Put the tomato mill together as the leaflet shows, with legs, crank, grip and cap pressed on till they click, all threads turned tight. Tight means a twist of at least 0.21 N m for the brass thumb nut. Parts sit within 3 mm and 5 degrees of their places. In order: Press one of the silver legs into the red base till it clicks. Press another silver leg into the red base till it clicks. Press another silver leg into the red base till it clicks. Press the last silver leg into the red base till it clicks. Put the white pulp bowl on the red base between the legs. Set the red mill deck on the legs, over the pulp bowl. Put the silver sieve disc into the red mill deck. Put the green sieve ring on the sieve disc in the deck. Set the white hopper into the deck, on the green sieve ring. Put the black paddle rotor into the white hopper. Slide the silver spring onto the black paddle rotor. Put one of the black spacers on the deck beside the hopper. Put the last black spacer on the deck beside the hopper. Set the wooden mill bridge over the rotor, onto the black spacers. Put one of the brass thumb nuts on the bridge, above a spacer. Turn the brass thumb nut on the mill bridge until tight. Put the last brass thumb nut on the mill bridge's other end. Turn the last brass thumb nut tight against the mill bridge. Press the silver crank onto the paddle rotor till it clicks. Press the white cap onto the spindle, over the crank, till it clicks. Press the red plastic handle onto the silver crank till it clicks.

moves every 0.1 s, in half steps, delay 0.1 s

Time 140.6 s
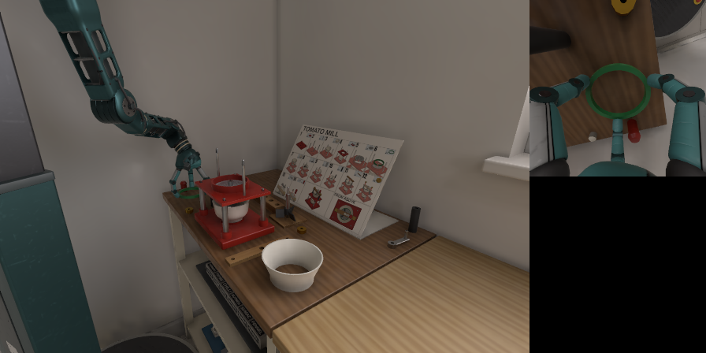C519 R430596494500600500405500530093t500445653i549528652m453527652e400514439

R518480501498504502500
R535460505499508506500
R549444507499514510500
R564430507498516512500
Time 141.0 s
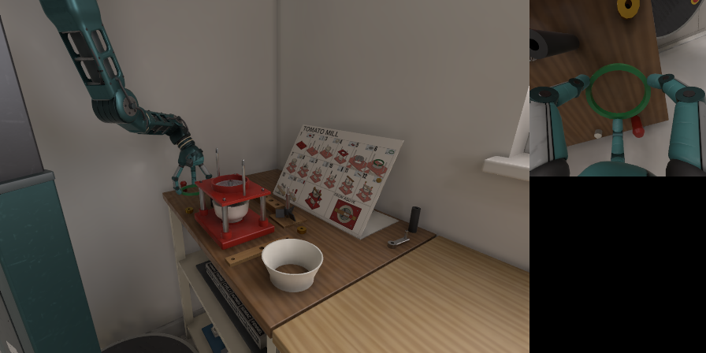C519 R435590495497600500406497534093t500445653i549528652m453527652e403513440

R571426502497516510500
R576430495497510508500
R579436485499504504500
R584444476500500500500
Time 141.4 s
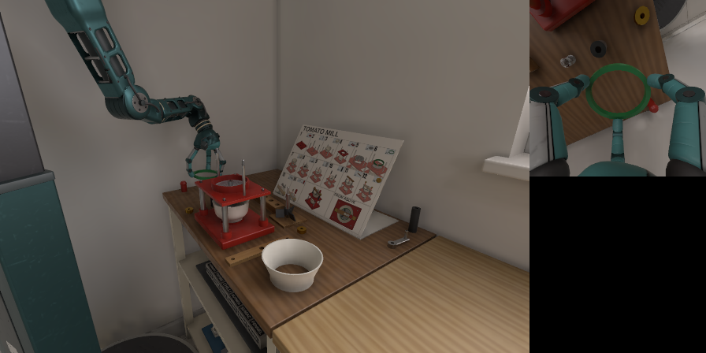C519 R450575494489599499410490543093t500445653i549528652m453527652e411511444

R584452466501494496500
R585458460501492494500
R584464452501492492500i478488497m521489497
R581466442501498492500i478488497m521489497
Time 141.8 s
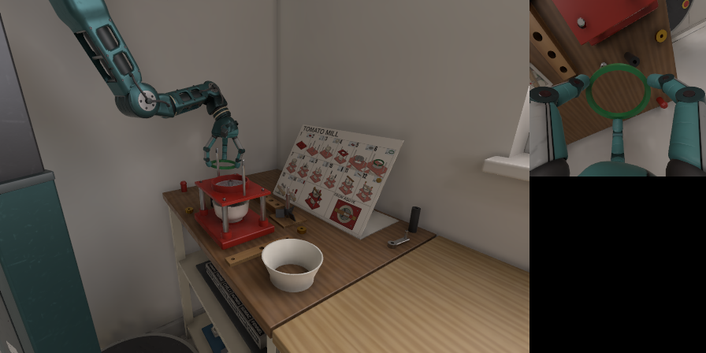C519 R466566488491600500409492540093t500445653i549528652m453527652e415511442

R573470433501502492500i478489497m521489497
R559476427499508492500i478489497m521489497
R542484422497510494500i478489497m521490497
R519492419497504496500i478489497m521490497
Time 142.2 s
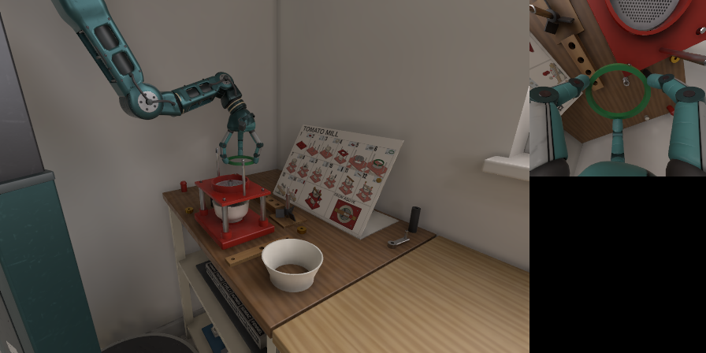C519 R482559472497600500409497542093t500445653i549528652m453527652e419511436

R499500419499498496500i478489497m521490497
R481506420500492498500i478489497m521490497
R471510421500486498500i478489497m521490497
R467512426500486498500i478489497m521490497
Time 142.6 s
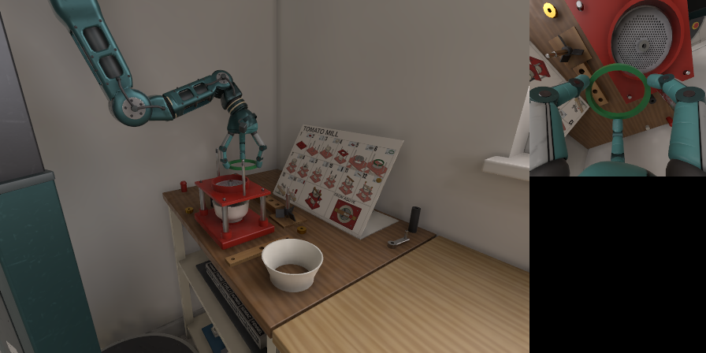C519 R482559457498600500409499541093t500446653i549528652m453527652e414515428

R466514432500486498500i478489497m521490497
R475510449500490500500i478489497m521490497
R483506466500492500500i478489497m522490497
R494504485i478489497m522490497
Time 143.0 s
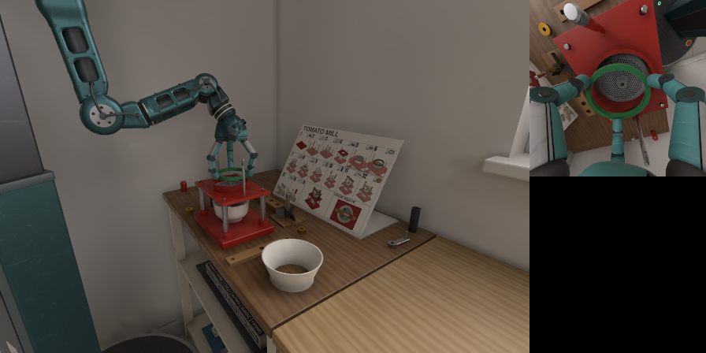C519 R475562442499600500405499531093t500446653i549528652m453527652e401517418

Ri478489497m522490497
Ri478489497m522490497
Ri478489497m522490497
Ri478489497m522490497
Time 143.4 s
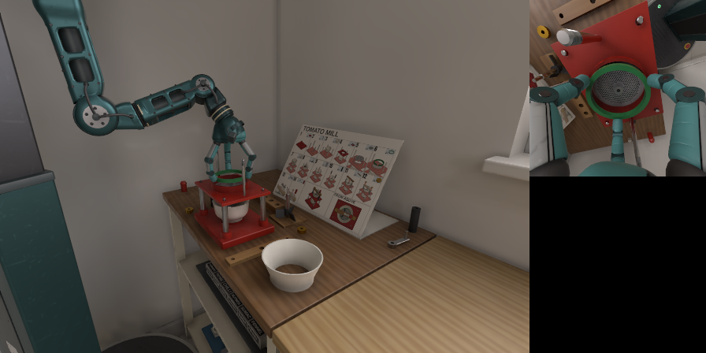C519 R475562441500600500405500530093t500445653i549528652m453527652e400517418

Ri478489497m522490497
Ri478489497m522490497
Ri478489497m522490497
Ri478489497m522490497
R498506500i478489497m522490497
R498512500502500502500i478489497m522490497
R498514500i478489497m522490497
